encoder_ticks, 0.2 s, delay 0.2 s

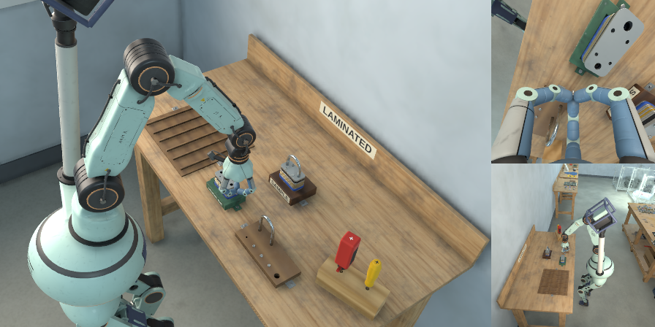R joints -1 11 125 -1 35 -12, 367 5 95, 0 -1 -100, 97 24 0, 3, tips 0 -10 132, 8 5 132, -8 5 131. Torso joints 268. Base. Camera -16 -995 1317, 26 65 -71, 94 -33 5
2036,2177,3468,2036,2449,1911,3,0,-10,132,8,5,132,-8,5,131,268,0,0,2048

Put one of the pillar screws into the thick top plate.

1889,2194,3439,2009,2465,2078,0,0,-6,129,3,2,127,-3,2,128,268,0,0,2048
